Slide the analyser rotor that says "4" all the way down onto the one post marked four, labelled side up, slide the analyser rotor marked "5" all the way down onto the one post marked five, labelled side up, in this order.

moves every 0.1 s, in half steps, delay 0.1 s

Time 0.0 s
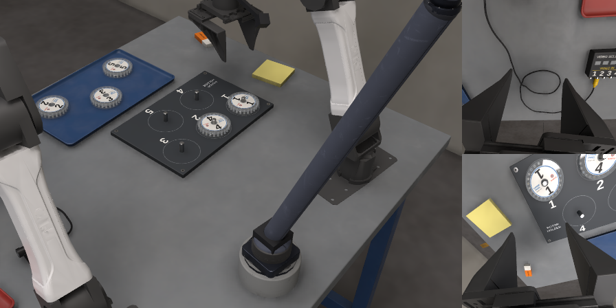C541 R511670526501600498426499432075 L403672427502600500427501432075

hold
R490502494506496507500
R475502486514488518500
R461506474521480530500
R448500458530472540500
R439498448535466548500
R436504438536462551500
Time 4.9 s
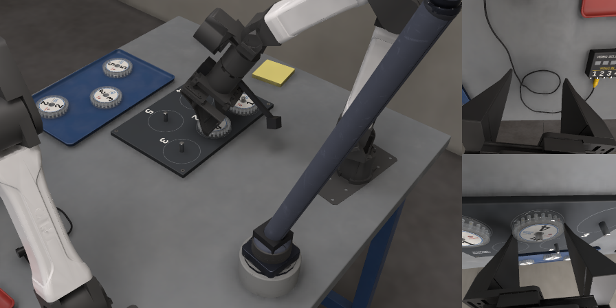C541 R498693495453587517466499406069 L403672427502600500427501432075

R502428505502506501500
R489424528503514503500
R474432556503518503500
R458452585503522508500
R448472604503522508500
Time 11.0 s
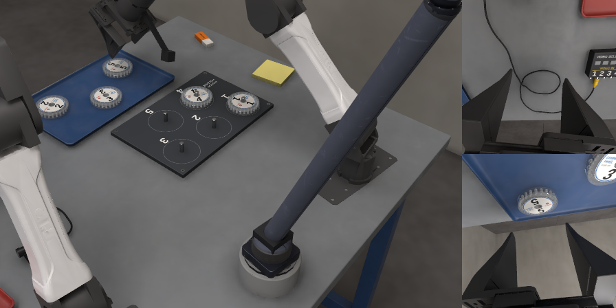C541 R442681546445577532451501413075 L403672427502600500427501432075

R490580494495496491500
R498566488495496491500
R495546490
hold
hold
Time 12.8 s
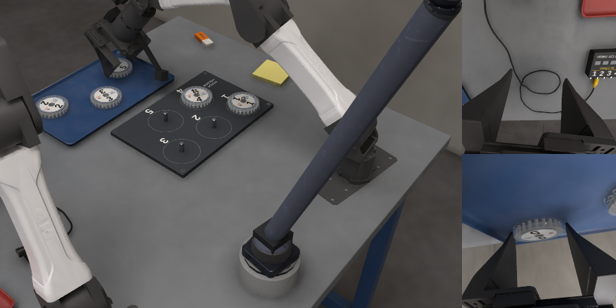C541 R441694547446579530451500413075 L403672427502600500427501432075

hold
R500530494497498497490
hold
hold
R501530492497498497492
hold
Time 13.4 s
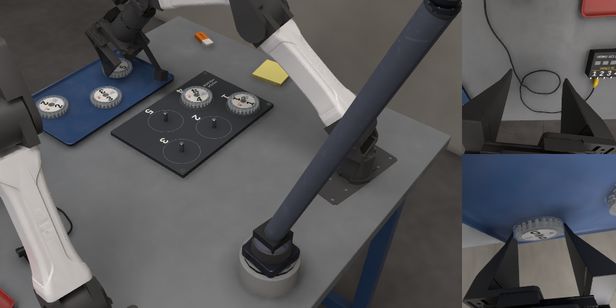C541 R440694547446579530451500413069 L403672427502600500427501432075

hold
R503530493497498497504
hold
hold
R503530493
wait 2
R508508486497496497500
R513484477497494497500
R514458469500492500500
R516432459501488503500
R518404443506484511500
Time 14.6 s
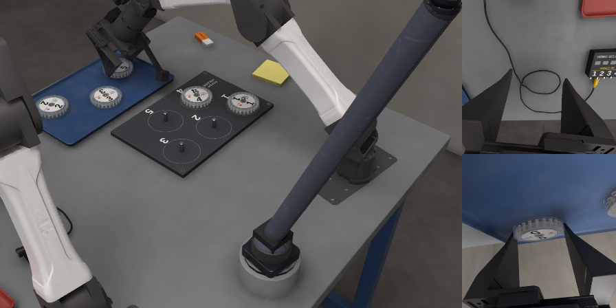C541 R442694545447579529452500412069 L403672427502600500427501432075

R520380428510482519500
R531384409513480522500
R540404398513480522500
R550434391510480519500
R557464387507482514500
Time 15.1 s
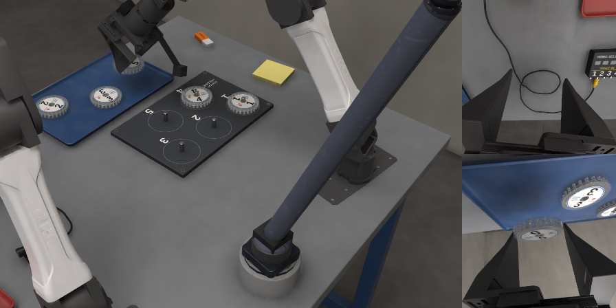C541 R452680529440576527460501408069 L403672427502600500427501432075

R565484390505486510500
R568492393505488510500
R561486399506490511500
R553482409507492514500
R541484424506494513500
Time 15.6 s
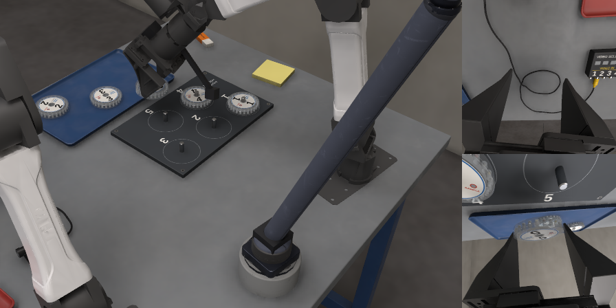C541 R468682507439576521469501405069 L403672427502600500427501432075

R530496441505496510500
R520518465501498503500
R511534483499500497500
R503530493
hold
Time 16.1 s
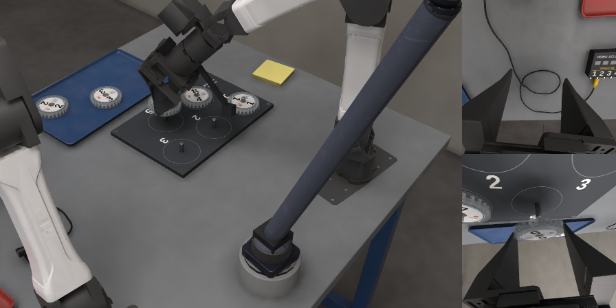C541 R473685499438576519472501404069 L403672427502600500427501432075

R496518499
R498516499501502498500
R499516497
hold
R500516496
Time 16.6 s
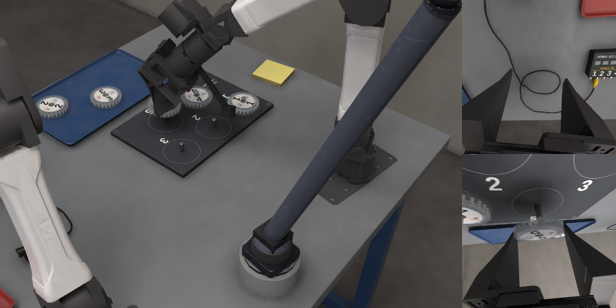C541 R473685500438576519472501404069 L403672427502600500427501432075

R504520491495498496500
R508524484490496492500
R509526482
R510526485490496492500
hold
hold
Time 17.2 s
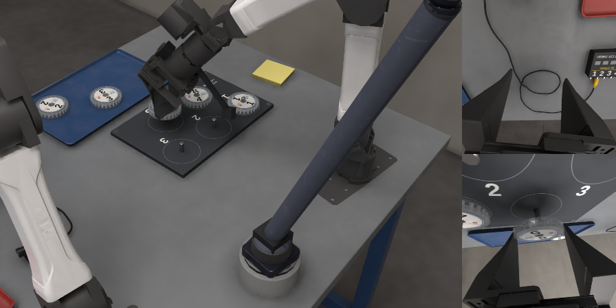C541 R473687499438577517473500404069 L403672427502600500427501432075

hold
hold
R508518497498502493500
R508520501
R510526502499504491500
R510532502
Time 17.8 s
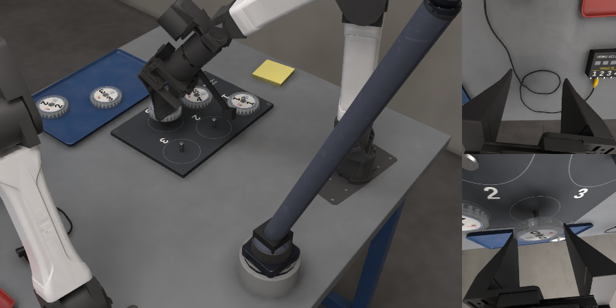C541 R473687498439578516473499404069 L403672427502600500427501432075

R503534503500502494500
R496536505501502498500
R496542505
R501544503501502498500
R502536501
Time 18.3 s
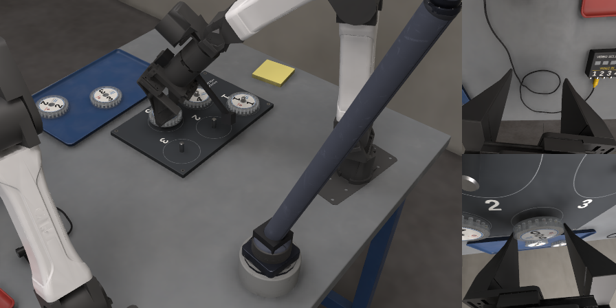C541 R473692499441579516473499404069 L403672427502600500427501432075

hold
R501518503
hold
R500500500500500500500
hold
hold
hold
R500500500
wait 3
R500500500500500500510
hold
hold
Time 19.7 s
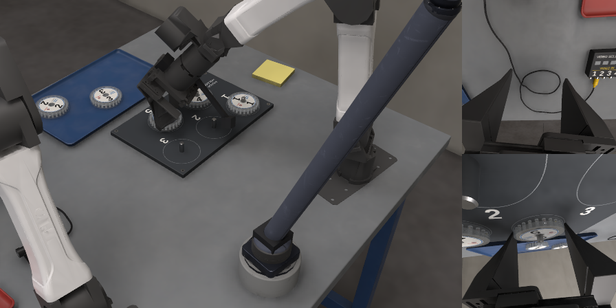C541 R473693499440579516473499404075 L403672427502600500427501432075

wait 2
R504492500501502498500
R510478497500502496500
R515458495498502495500
R521436495498502493500
R522404494
R519376495
R530368490500500504500
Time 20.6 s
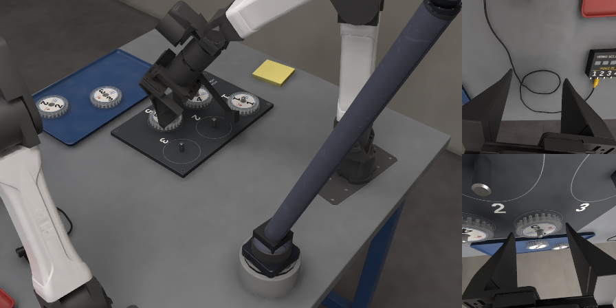C541 R475687498443581516473499404075 L403672427502600500427501432075

R546372486500498504500
R566400479499498502500
R575434474
R565462476
hold
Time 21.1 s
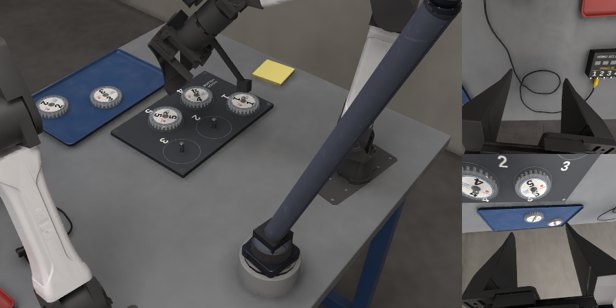C541 R482666496438576517473499404075 L403672427502600500427501432075

hold
R524512492
hold
hold
hold
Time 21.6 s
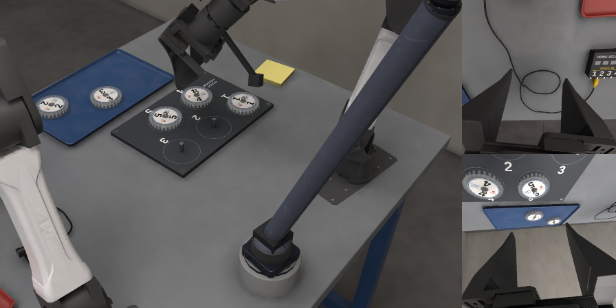C541 R485664495439578517473499404075 L403672427502600500427501432075

hold
hold
hold
hold
hold
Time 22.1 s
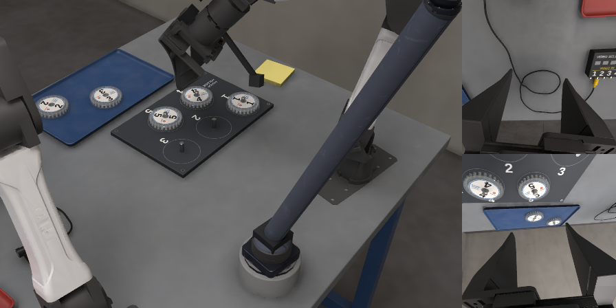C541 R485664495439578516473499404075 L403672427502600500427501432075

hold
hold
hold
hold
hold
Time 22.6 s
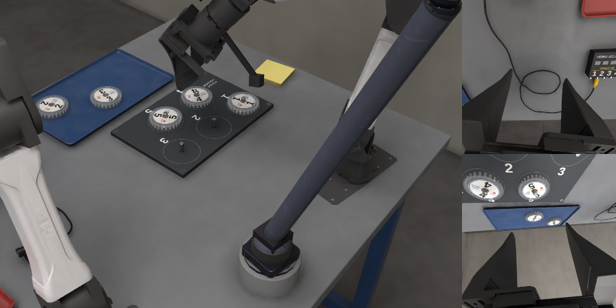C541 R485664495439578516473499404075 L403672427502600500427501432075

done
